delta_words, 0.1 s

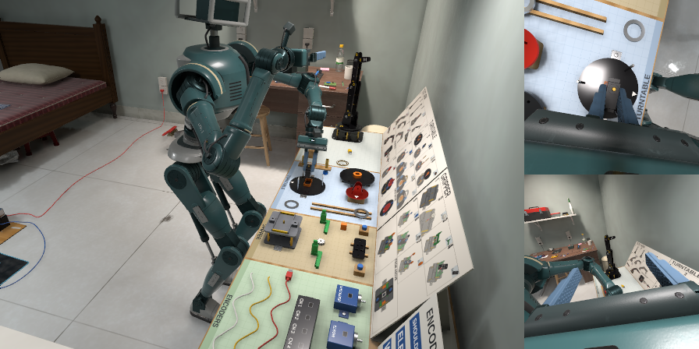R 138 254 1230, 55 7 83, 83 -9 -55, 110. L 191 692 1289, -12 89 -43, -96 0 27, 19. Base. Camera 1547, 1 49 87, 100 -2 0

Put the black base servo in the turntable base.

R right 0 L down 6 cw 1 close 9 B500500500
